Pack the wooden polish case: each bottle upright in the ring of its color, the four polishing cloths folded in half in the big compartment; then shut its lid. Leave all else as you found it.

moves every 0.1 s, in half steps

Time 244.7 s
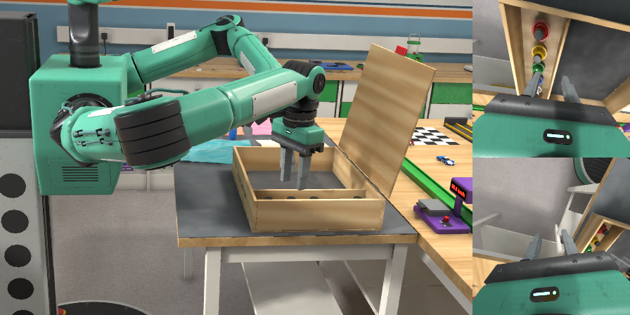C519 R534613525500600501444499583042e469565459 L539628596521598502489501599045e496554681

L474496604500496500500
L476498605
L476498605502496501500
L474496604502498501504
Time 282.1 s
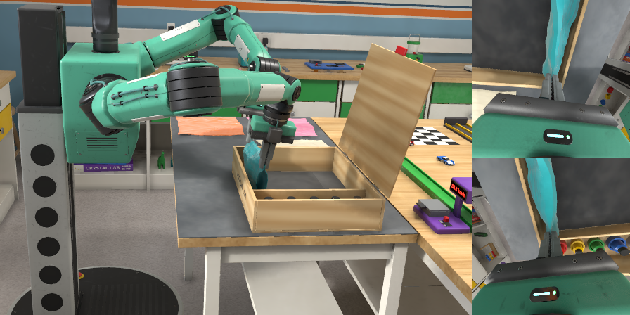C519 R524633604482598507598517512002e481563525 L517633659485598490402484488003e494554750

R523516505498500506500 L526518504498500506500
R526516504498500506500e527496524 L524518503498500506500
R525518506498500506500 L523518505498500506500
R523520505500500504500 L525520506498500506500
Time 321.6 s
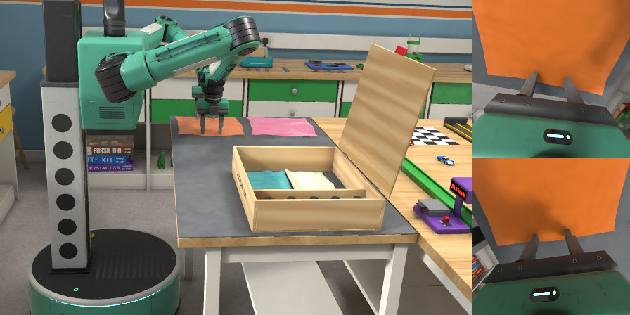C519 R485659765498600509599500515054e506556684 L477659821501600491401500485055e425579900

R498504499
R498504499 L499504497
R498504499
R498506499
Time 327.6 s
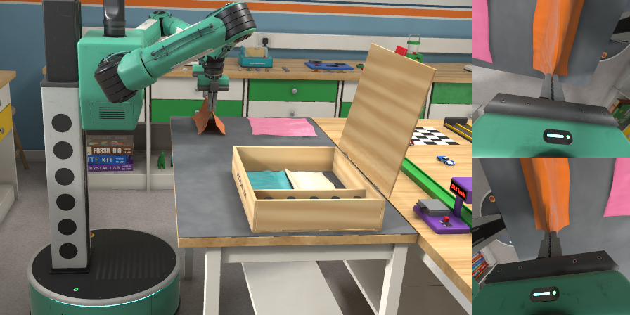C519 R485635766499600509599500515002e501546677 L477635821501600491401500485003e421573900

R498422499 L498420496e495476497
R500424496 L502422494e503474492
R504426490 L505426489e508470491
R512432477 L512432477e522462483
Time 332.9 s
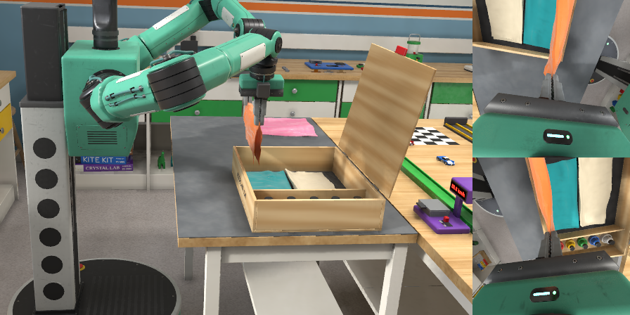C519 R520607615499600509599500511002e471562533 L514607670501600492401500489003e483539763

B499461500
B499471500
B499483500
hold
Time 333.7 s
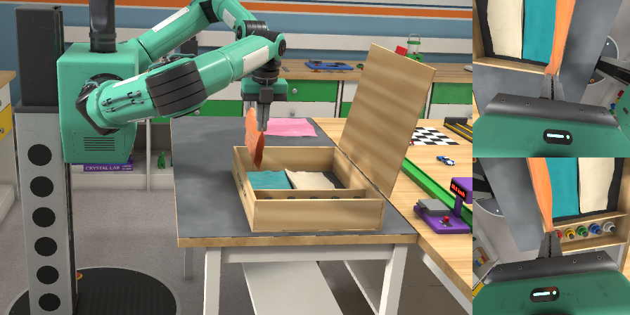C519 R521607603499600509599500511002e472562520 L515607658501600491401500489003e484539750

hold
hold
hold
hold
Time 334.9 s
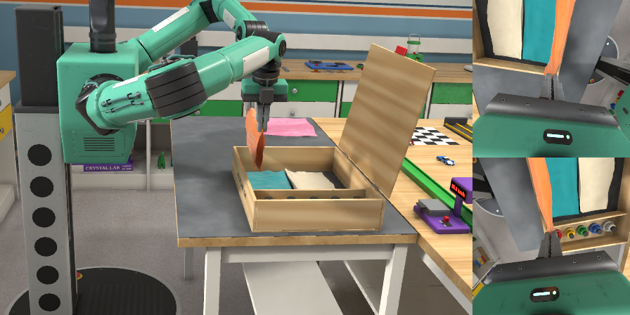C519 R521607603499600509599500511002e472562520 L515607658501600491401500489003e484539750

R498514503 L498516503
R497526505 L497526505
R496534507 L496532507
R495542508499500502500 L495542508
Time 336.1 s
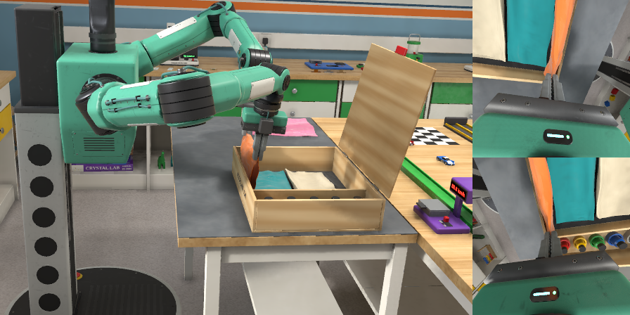C519 R519627604488599507599511511002e478567521 L513627660490599490401489489003e491552751

R526516504500500507500 L526516504500500507500e513520491
R527516505498502506500 L527516505498500506500e513522491
R527516505498500506500 L527516505498500506500
R526516504498500506500 L527516505498500506500
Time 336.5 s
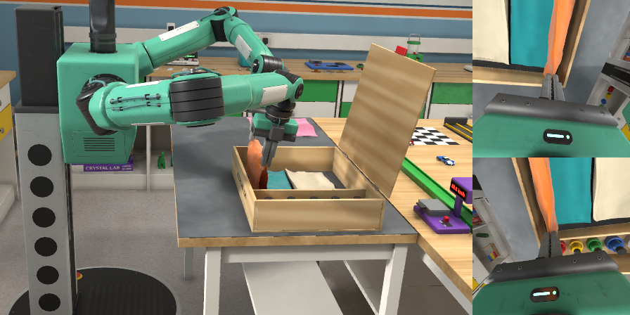C519 R525631605482598507598517511002e483568525 L519631660484598490402483489003e493556750

R526516504500500504500 L526518504498500506500
R526518504500500504500 L526520504498500506500
R525520506498500506500 L526520504500500504500
R525520506498500506500 L526520504500500504500
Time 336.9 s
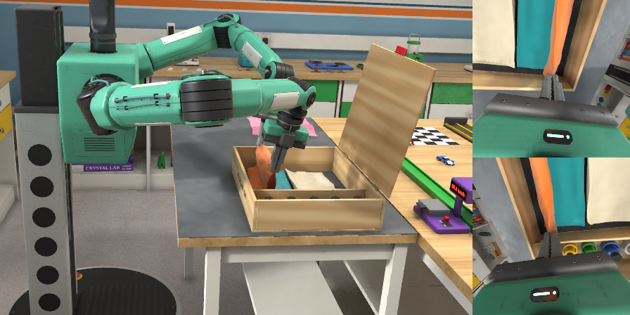C519 R531636606478597506597521511002e487569529 L525636661480597489403479489003e496561749

R523522505498500506500 L523522505498500506500
R524522503500500504500 L521522504498500506500
R521522504500500504500 L521522504500500504500
R521522504 L521524504
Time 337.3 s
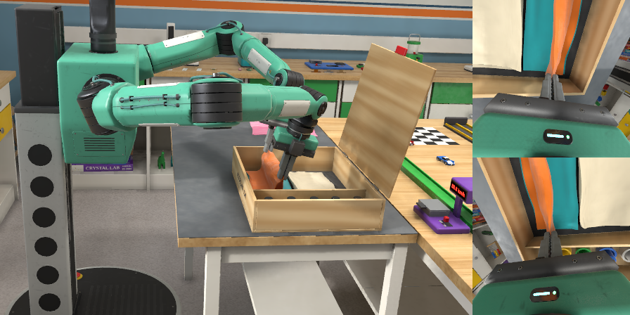C519 R537641606474596506596525511002e492571533 L531641661476596488404475489003e498567747

R521522504e519506519 L521524504
R521524504500500500500e519506519 L521524504
R520524506e519508519 L521524504
R519526503 L521526504
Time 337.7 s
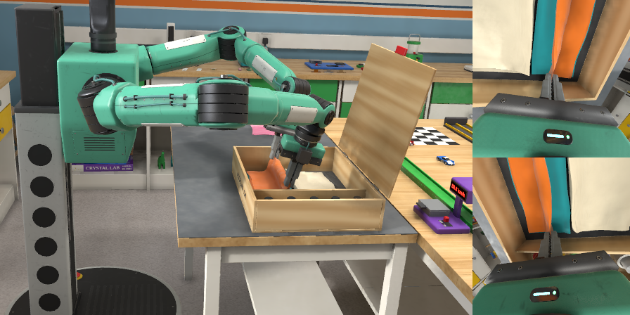C519 R541646607473596506596526511002e495573536 L535646662476596489404474489003e500571745

R519524503 L519526503
R517522503 L515522502
R512518503 L512518503
R510512504 L508512503
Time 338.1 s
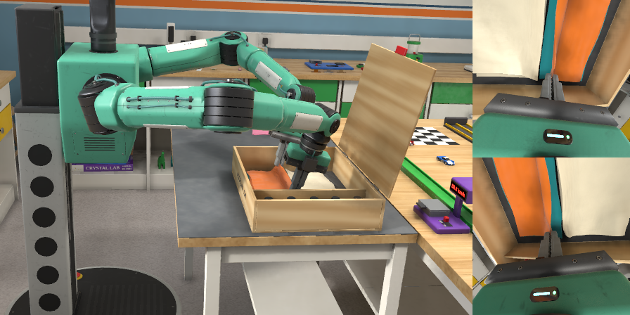C519 R545652607474596506596526511002e498575538 L539652662475596489404474489003e501574743

R505506503 L505508503
R501502503
R499500502
hold
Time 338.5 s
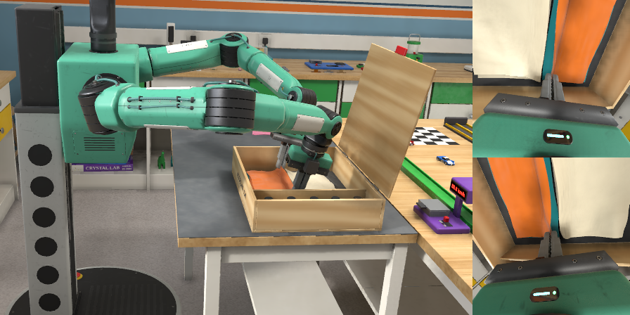C519 R546653607474596506596526511002e499576539 L540653662476596489404475489003e501575742

L499498502
hold
R497498501500500500520 L497498501500500500520
L497498501
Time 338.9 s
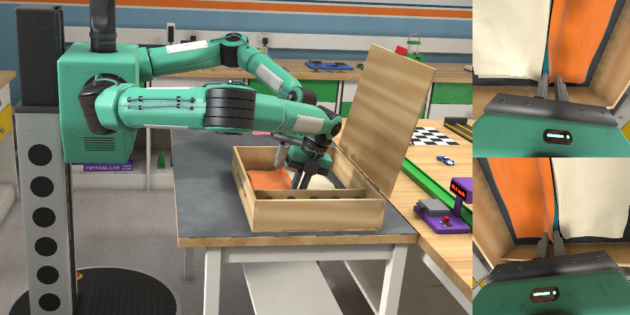C519 R546653607474596506596526511021e499576539 L540653662476596489404475489022e501575742

hold
R499496502
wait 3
R502498501 L502496501
R506496502 L508494503
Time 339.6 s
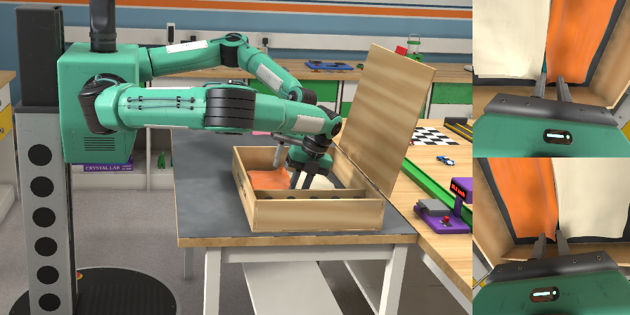C519 R547653607474596506596526511022e499576539 L541653662476596489404474489023e501575742

R512494503 L514494504
R518492505 L518492505
R523488505 L521488504
R526482504 L524482503
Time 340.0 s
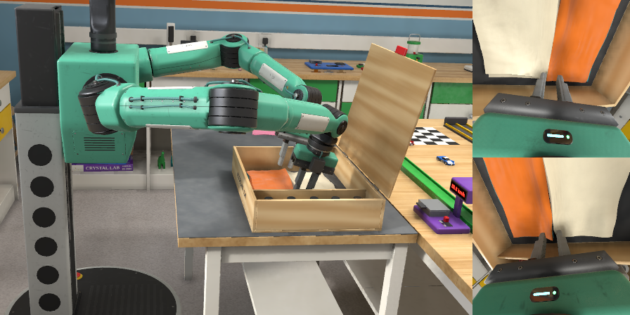C519 R551652608474596506596526511022e500576541 L545651663476596489404474489023e502576741

R523466505 L524468503
R521448504 L521450504
R517430503e504472517 L517432503
R514424504e503468518 L514422504
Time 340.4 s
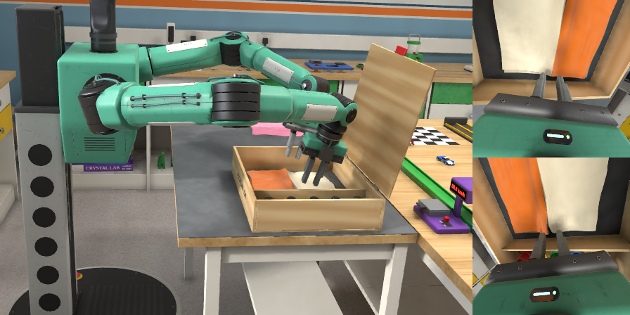C519 R556642608474596506596526511022e501572544 L550642663476596489404474489023e501573738

R512424510 L514424511e493466489
R511432521501500498506 L512432522501502498506
R506450544502502494500 L507450545500502496500
R501468567501502491508 L503470566501502491506
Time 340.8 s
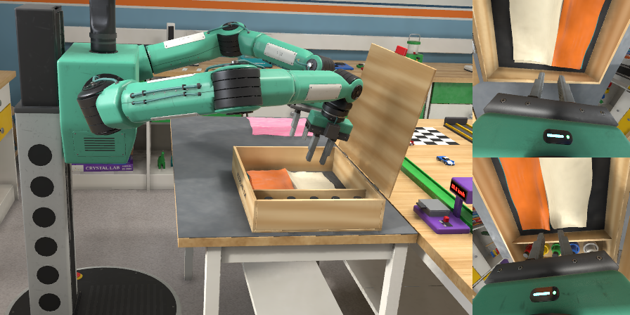C519 R558629613476597507597524510028e502566548 L553628668477597489403476490029e499566740

R495484587500502488500 L502484587500502488500
R492492595501504487507 L500490594501502487507
R491494596501504487500e521482553 L497494598501504487500
R492492595501502487506 L499494596501504487506
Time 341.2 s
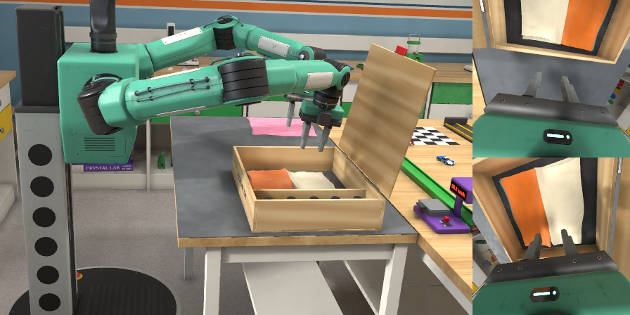C519 R558626631484598507599515508041e506563557 L553626687486598490401485492041e494562757

R491492596501502487500 L499492596501502487500e464490572
R493494597502504485506 L499494599501502487506e461490570
R494494596502504485500 L500494597501502487500
R494494596501502487500 L501496595500502488500
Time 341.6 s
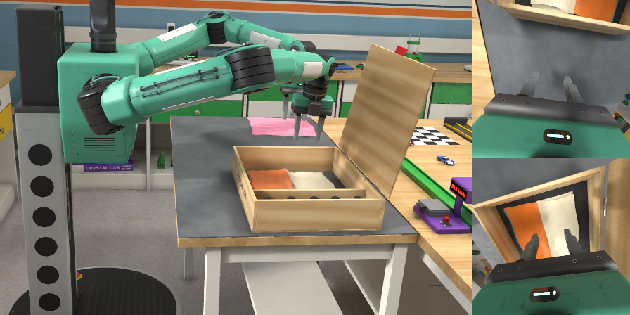C519 R557625652495600508600505506053e510559569 L554625707496599491400495494053e485560772

R501498595501502491500 L504498595501502491500
R507504594 L507502597
R511506595501500498500 L512506597501502498500
R512508593e516512595 L513508596e480516532
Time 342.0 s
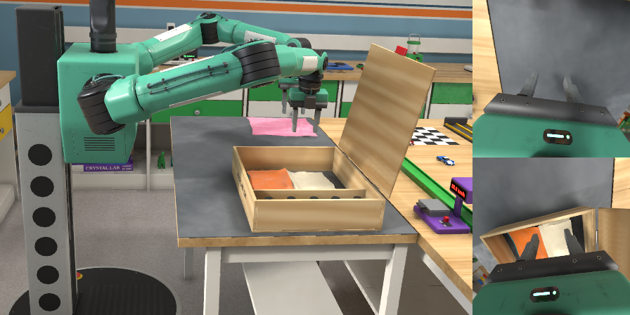C519 R559626672499600508600501505053e514560587 L556626728500600491400499495053e478563784

R512508593e511514599 L514506594e483514527
R512506590 L513504591e483512523
R511506580 L512506583e488516519
R509506565 L509504567
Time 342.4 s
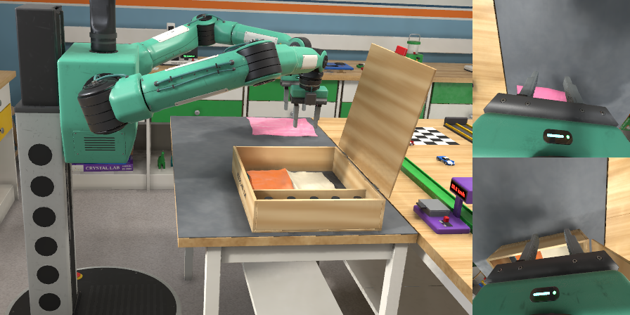C519 R562628691499600508600501505053e515563606 L559628747500600491400499495053e474565790

R507504545 L507502549
R504502531 L506500532
R502500515 L502498515
L500498504
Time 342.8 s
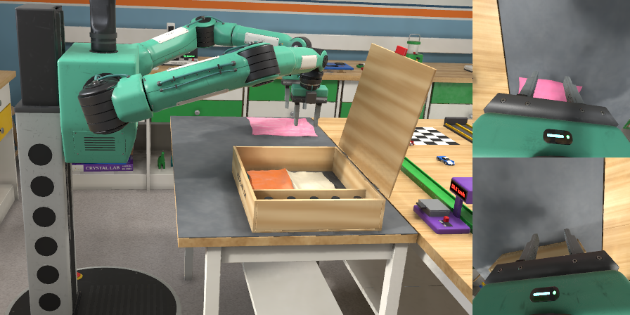C519 R563629699499600508600500506053e515565615 L560629755499600491400499495053e473567792

hold
hold
hold
hold
R498496496 L498498496
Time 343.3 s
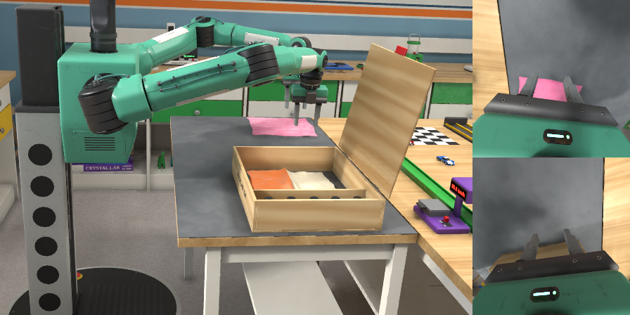C519 R563629699499600508600500506053e515565615 L560629755500600491400499495053e473567792

R499496494 L498496492
R499498494
hold
L498498499
hold
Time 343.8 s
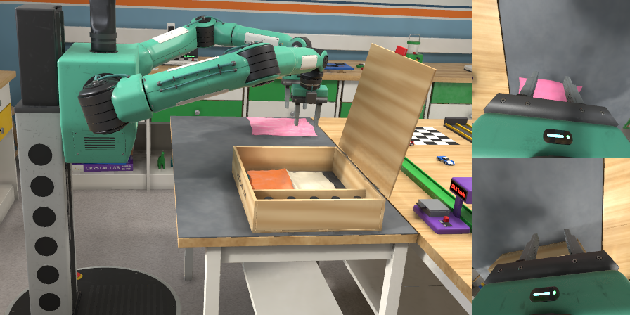C519 R564629698499600508600500506053e515565614 L561629755500600491400499495053e473567791

B500502500
B500509500
B500520500
B501532499
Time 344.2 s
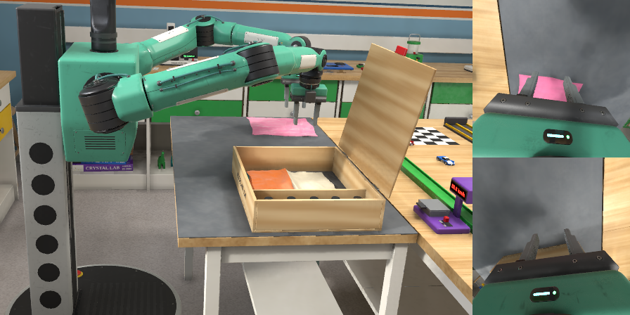C519 R563629703499600509600500505053e515565618 L560628759500600492400499495053e472567795

B501543500
R498498503 B502552500
B502559500
B502564499
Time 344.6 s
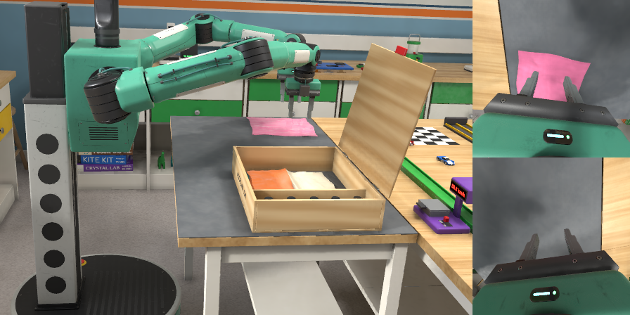C519 R561629726499600509600500505053e513565639 L558629782500600491400499495053e470567816

B501567500
B501568500
B501566500
B502562500
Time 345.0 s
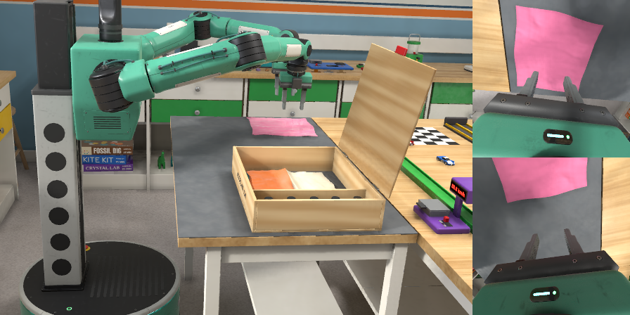C519 R558629754499600508600500505053e510565667 L555629811500600491400499495053e468567844

B502555500
B501546500
B501536500
B501525500
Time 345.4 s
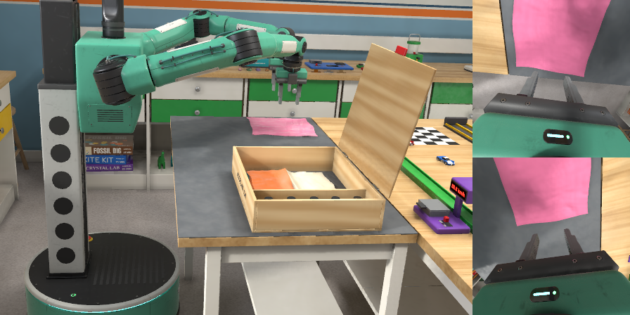C519 R556628772499600508600500505053e508565686 L553629829500600491400499495053e466567864

B500513500
hold
hold
hold
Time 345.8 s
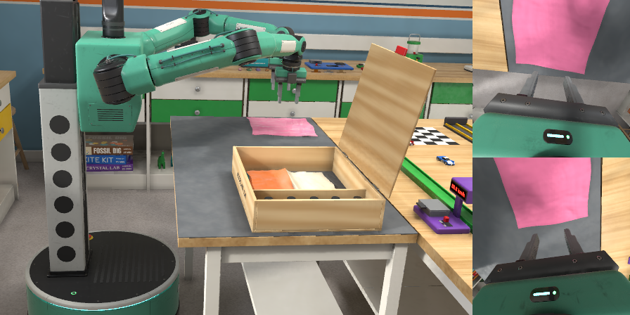C519 R556628773499600509600500505053e507565689 L553628830500600491400499495053e465567867

hold
R497500501 L497500501
R498506499 L497504498
R499514494 L496512495
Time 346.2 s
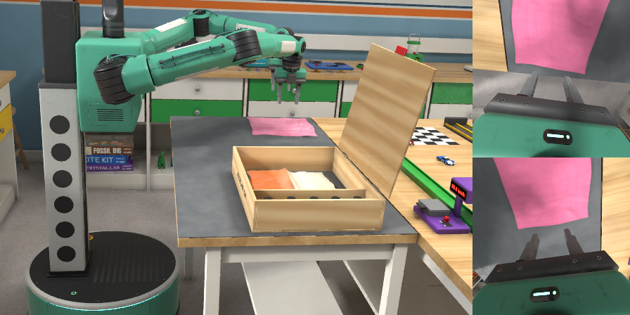C519 R556630774499600508600500505053e507565690 L553629830500600491400499495053e465567867

R498524496 L495524497500498500500
R498532496500498500500 L494534498
R497544498 L493544500500498500500
R497552498500498500500 L494550498501498498500
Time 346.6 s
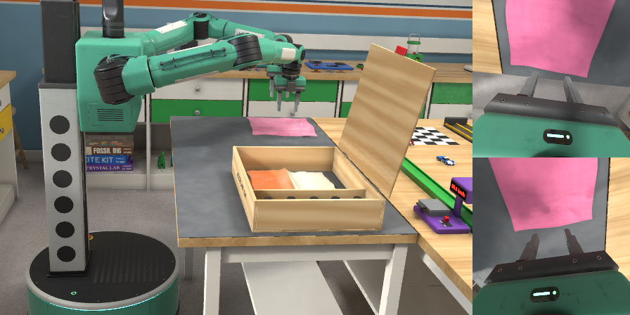C519 R556638774499600508600500506053e508569689 L552638830500600491400499494053e465570868

R497554498500498500500 L492554497501496498500
R497554498501496498500 L492554497
R497554498 L492554497500498500500
R497554498 L496552500e509522496
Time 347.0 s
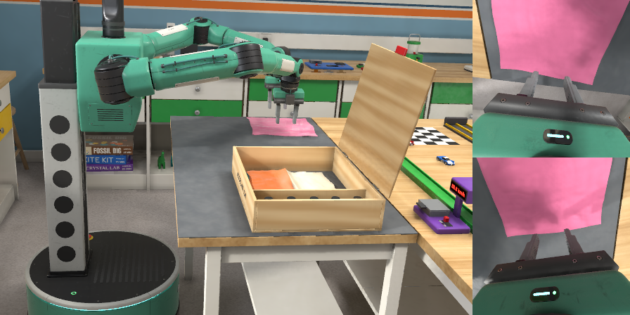C519 R555650773499600508600500508053e510575689 L551650830500600491400500492053e465576870

R498546499 L497548498e510520495
R498538499 L498538499e508518495
R498526499 L498528499
R498518496 L497518498
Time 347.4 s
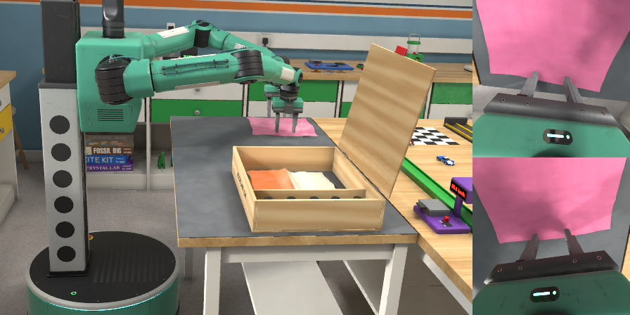C519 R555657774500600508600500508053e510580690 L551658830500600491400499492053e466579869

R498508496 L498508496
R499502497
hold
R498498499
L498498499
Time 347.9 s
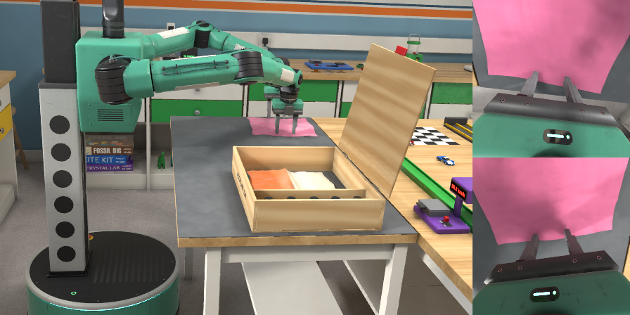C519 R555658774500600508600500508053e511580690 L551659830500600491400500492053e467579869

R497500498 L498500499
R498504499 L498502499
R498506499 L498504499
R498506499 L499504497
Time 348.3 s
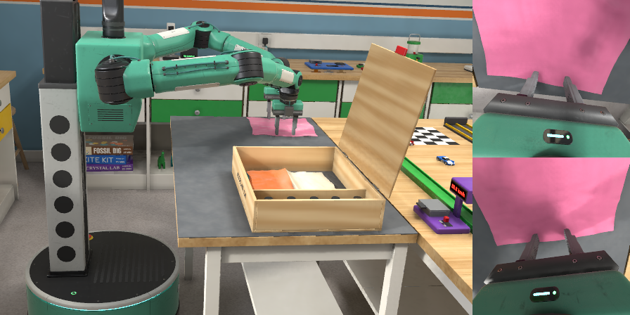C519 R555660774500600508600500508053e511581690 L551660830500600491400500492053e467580869

R498504499 L498504496
R499504497 L498504496
R498506499 L497506498
hold
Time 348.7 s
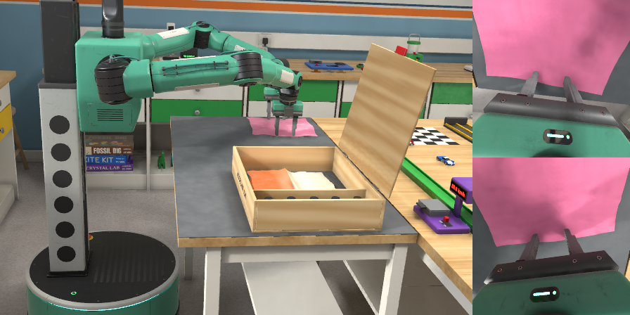C519 R555660774500600508600500508053e511582691 L551660830501600491400500492053e467580869

hold
R498506499500500500495 L499506497500498500495
hold
hold
R499504497 L499504497
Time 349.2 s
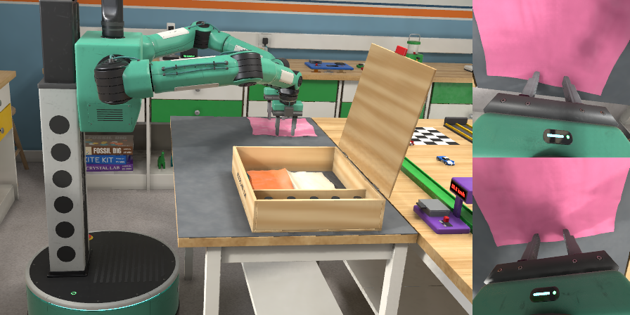C519 R555660774499600508600500508049e511582691 L551660830500600492400500491049e467580869

R499506497500500500494 L498504499500500500495
hold
R498506499500500500495 L498506499498500499494
R498504499
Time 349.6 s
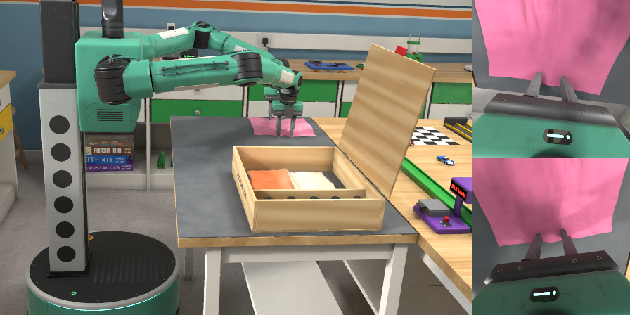C519 R555660774499600508600500508039e511582691 L550660830501600491400500491039e467580869

R498504499500500500494 L498504499500500500494
R499506497
R499506497500500500494 L501504498501500498495
hold
